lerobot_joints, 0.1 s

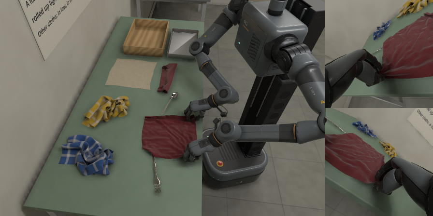R joints 49 5 -92 95 4 -108 118, 413 134 24, 20 -6 -98, 93 -29 21, 12, tips 17 33 123, 25 61 125, 6 61 124, -13 41 65. L joints -10 81 -34 120 -2 -34 84, 482 348 25, 18 1 -98, -98 -4 -18, 12, tips 17 -33 124, 25 -61 125, 6 -62 125, -13 -41 64. Torso joints 665. Base. Camera 738 879 963, -15 -66 -73, -98 21 1
{"right_j1.pos": 49.2, "right_j2.pos": 4.5, "right_j3.pos": -92.4, "right_j4.pos": 94.6, "right_j5.pos": 3.7, "right_j6.pos": -108.2, "right_j7.pos": 117.9, "right_grip.pos": 12, "right_thumb_x.pos": 17.0, "right_thumb_y.pos": 32.9, "right_thumb_z.pos": 123.2, "right_index_x.pos": 24.8, "right_index_y.pos": 61.4, "right_index_z.pos": 124.8, "right_middle_x.pos": 5.6, "right_middle_y.pos": 61.3, "right_middle_z.pos": 123.9, "right_ring_x.pos": -13.2, "right_ring_y.pos": 40.5, "right_ring_z.pos": 65.2, "left_j1.pos": -10.3, "left_j2.pos": 80.6, "left_j3.pos": -33.9, "left_j4.pos": 119.6, "left_j5.pos": -2.2, "left_j6.pos": -34.3, "left_j7.pos": 83.8, "left_grip.pos": 13, "left_thumb_x.pos": 17.1, "left_thumb_y.pos": -32.9, "left_thumb_z.pos": 123.7, "left_index_x.pos": 24.8, "left_index_y.pos": -61.3, "left_index_z.pos": 125.1, "left_middle_x.pos": 5.6, "left_middle_y.pos": -62.3, "left_middle_z.pos": 124.5, "left_ring_x.pos": -13.2, "left_ring_y.pos": -40.9, "left_ring_z.pos": 64.3, "t1.pos": 665.4, "forward.pos": 0.0, "left.pos": 0.0, "turn_left.pos": 0.0}

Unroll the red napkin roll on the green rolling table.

{"right_j1.pos": 49.2, "right_j2.pos": 4.5, "right_j3.pos": -92.4, "right_j4.pos": 94.5, "right_j5.pos": 3.7, "right_j6.pos": -108.1, "right_j7.pos": 117.9, "right_grip.pos": 20, "right_thumb_x.pos": 17.0, "right_thumb_y.pos": 28.2, "right_thumb_z.pos": 123.6, "right_index_x.pos": 24.8, "right_index_y.pos": 64.4, "right_index_z.pos": 124.8, "right_middle_x.pos": 5.6, "right_middle_y.pos": 64.3, "right_middle_z.pos": 124.9, "right_ring_x.pos": -13.5, "right_ring_y.pos": 40.3, "right_ring_z.pos": 66.2, "left_j1.pos": -10.3, "left_j2.pos": 80.6, "left_j3.pos": -33.9, "left_j4.pos": 119.6, "left_j5.pos": -2.2, "left_j6.pos": -34.3, "left_j7.pos": 83.8, "left_grip.pos": 20, "left_thumb_x.pos": 17.6, "left_thumb_y.pos": -28.5, "left_thumb_z.pos": 123.5, "left_index_x.pos": 24.8, "left_index_y.pos": -64.3, "left_index_z.pos": 124.2, "left_middle_x.pos": 5.6, "left_middle_y.pos": -64.3, "left_middle_z.pos": 124.5, "left_ring_x.pos": -13.2, "left_ring_y.pos": -40.6, "left_ring_z.pos": 67.0, "t1.pos": 665.4, "forward.pos": 0.0, "left.pos": 0.0, "turn_left.pos": 0.0}
